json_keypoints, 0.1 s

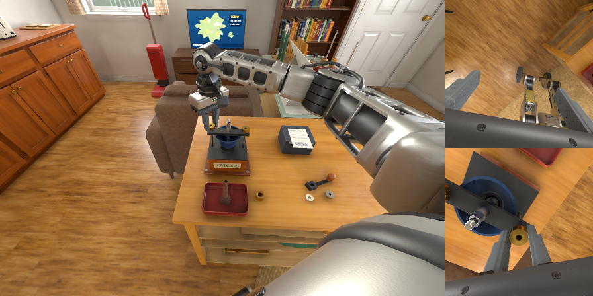R 537 -207 191, 0 0 -100, -24 97 0, 26. L 417 288 426, 0 0 -100, 0 -100 0, 110. Base. Head -27 46. Camera 112 -36 548, 62 -31 -72, -45 -89 0
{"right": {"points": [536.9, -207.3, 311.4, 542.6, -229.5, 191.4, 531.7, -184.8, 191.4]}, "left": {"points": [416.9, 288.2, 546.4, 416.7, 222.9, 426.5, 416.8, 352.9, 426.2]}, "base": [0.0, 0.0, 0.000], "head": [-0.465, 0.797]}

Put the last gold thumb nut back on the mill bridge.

{"right": {"points": [536.9, -207.3, 308.9, 542.0, -227.1, 188.8, 532.2, -187.2, 188.9]}, "base": [-0.2, 0.0, 0.000]}
